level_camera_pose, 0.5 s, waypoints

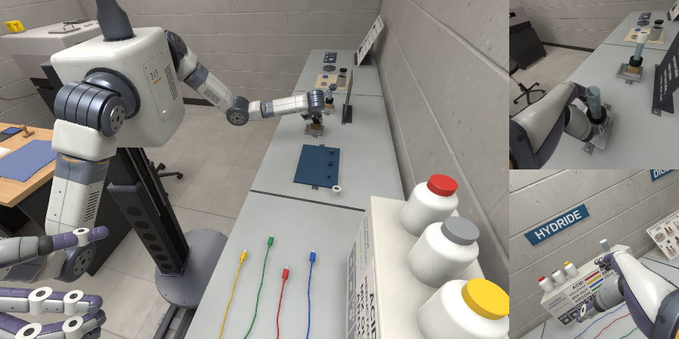R -191 240 134, 86 35 37, 46 -21 -86, 96, tips 15 -12 123, 21 106 124, 4 106 125, -13 107 122, -28 104 102. L 269 594 1059, 45 87 23, 45 0 -89, 35, tips 16 -20 124, 24 -70 126, 6 -71 125, -10 -40 61, -21 -40 54. Base. Camera 1513, -4 65 76, 100 6 0
R452560283586535537546479414096t500500500i500500500m500500500r500500500l500500500 L567649515545587523545500411035t500500500i500500500m500500500r500500500l500500500 B500500500

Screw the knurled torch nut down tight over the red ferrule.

R452560284 L567649516547587482463500407020t500479495i499510498m500509497r500499496l500499497
